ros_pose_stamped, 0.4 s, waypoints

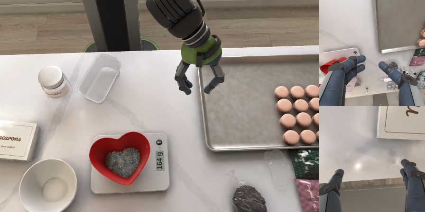R 569 -399 945, 0 0 -100, 100 0 0, 126, tips 0 -75 146, 12 74 147, -12 74 147. L 597 285 1118, 29 3 -96, 22 97 9, 29, tips 0 24 145, 12 -22 147, -12 -22 147. Camera 964 164 1791, -43 3 -90, 5 100 1
right_pose: {position: {x: 0.5686, y: -0.3987, z: 0.9449}, orientation: {x: -0.707, y: -0.707, z: 0.001, w: 0.001}}
right_gripper: {position: 0.1261}
right_thumb: {thumb_x: 0.0000, thumb_y: -0.0748, thumb_z: 0.1456}
right_index: {index_x: 0.0115, index_y: 0.0736, index_z: 0.1467}
right_middle: {middle_x: -0.0115, middle_y: 0.0736, middle_z: 0.1467}
left_pose: {position: {x: 0.5972, y: 0.2850, z: 1.1176}, orientation: {x: 0.118, y: 0.982, z: 0.030, w: 0.143}}
left_gripper: {position: 0.0294}
left_thumb: {thumb_x: 0.0000, thumb_y: 0.0241, thumb_z: 0.1453}
left_index: {index_x: 0.0115, index_y: -0.0224, index_z: 0.1468}
left_middle: {middle_x: -0.0115, middle_y: -0.0224, middle_z: 0.1468}

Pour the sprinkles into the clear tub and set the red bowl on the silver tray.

right_pose: {position: {x: 0.5685, y: -0.3986, z: 0.9450}, orientation: {x: -0.707, y: -0.707, z: 0.001, w: 0.001}}
left_pose: {position: {x: 0.6130, y: 0.2226, z: 1.1254}, orientation: {x: 0.301, y: 0.941, z: 0.018, w: 0.156}}
left_gripper: {position: 0.0292}
left_thumb: {thumb_x: 0.0000, thumb_y: 0.0237, thumb_z: 0.1453}
left_index: {index_x: 0.0115, index_y: -0.0227, index_z: 0.1469}
left_middle: {middle_x: -0.0115, middle_y: -0.0227, middle_z: 0.1469}
